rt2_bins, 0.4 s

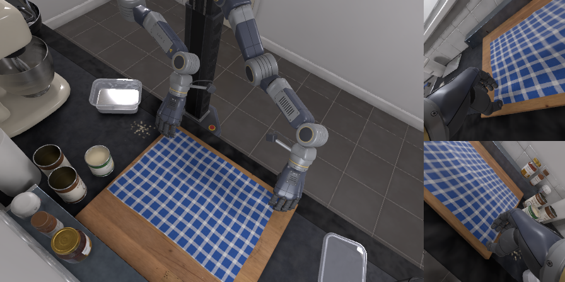R 484 309 964, -2 -1 -100, 97 24 -2, 33, tips 15 23 124, 21 71 125, 4 71 125, -12 72 122, -28 74 109. L 487 719 964, 3 1 -100, -97 -24 -3, 32, tips 15 -23 124, 21 -70 125, 4 -71 125, -13 -72 122, -27 -74 109. Camera 918 659 1754, -50 -23 -83, -57 81 12

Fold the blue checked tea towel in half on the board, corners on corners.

0 129 128 123 127 130 128 166 128 128 128 128 128 128 128 128 128 128 128 128 128 128 128 129 129 122 128 128 128 164 128 128 128 128 128 128 128 128 128 128 128 128 128 128 128
